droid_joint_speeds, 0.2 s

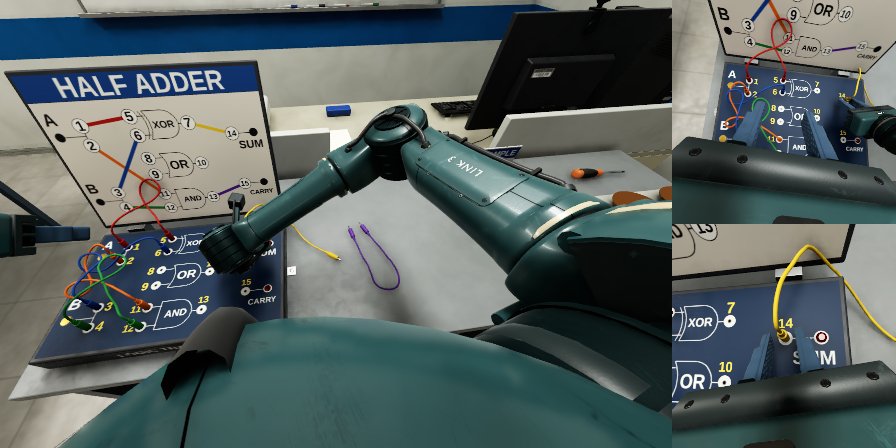R joints 83 4 -112 95 -140 78 -70, 490 37 67, 64 -4 -77, -7 -100 0, 28. L joints 85 79 -78 129 73 -62 33, 458 266 253, 59 -22 -77, -36 -93 -1, 48. Torso joints 412. Base. Head -22 50. Camera 101 -29 536, 60 -24 -77, -38 -93 0

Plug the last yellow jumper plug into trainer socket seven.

[0.02, 0.00, 0.01, 0.05, 0.02, 0.04, 0.02, 0.71, 0.00, 0.00, 0.00, 0.00, 0.00, 0.00, 0.00, 0.54, 0.000, 0.000, 0.000, 0.00, 0.00, 0.00]
